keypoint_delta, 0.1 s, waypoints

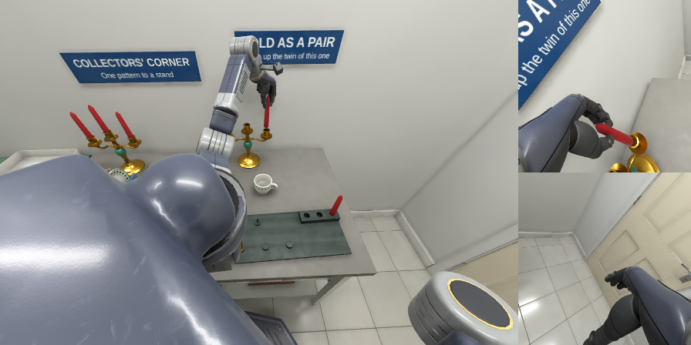R 494 471 -151, 0 100 0, 82 0 57, 96, tips 15 -12 123, 21 106 124, 4 106 125, -13 107 122, -28 104 102. L 31 353 723, -1 100 1, -55 0 -83, 9, tips 15 -35 124, 24 -60 125, 6 -58 125, -10 -43 56, -22 -42 51. Base. Head 55 46. Camera 663, 0 72 69, 100 0 0

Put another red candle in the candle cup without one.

R500500500500500500500500500 L500511499505501506495501491t502490497i498507497m500503499r500500500l500500500 B500500500 E497500
